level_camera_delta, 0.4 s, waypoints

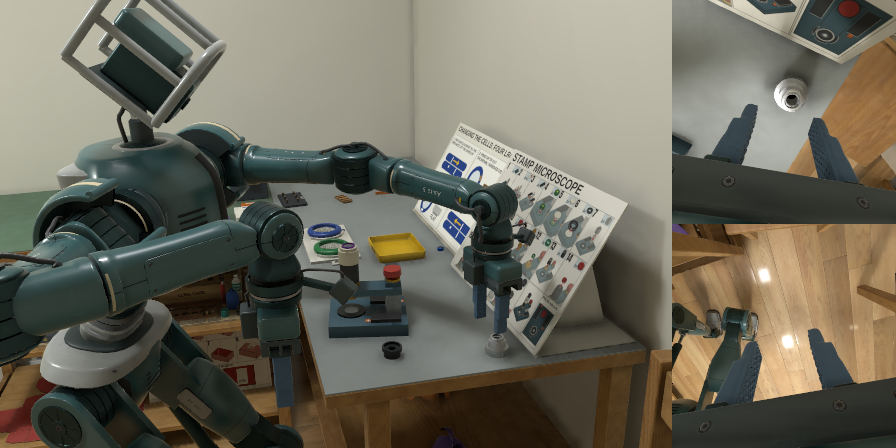R -92 467 716, -1 100 -1, 12 -1 -99, 47. L 239 549 1016, 0 100 0, 36 0 -93, 52. Base. Camera 616, -2 33 94, 100 5 0

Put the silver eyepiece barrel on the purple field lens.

R500500500 L512536499500501500500 B500500500
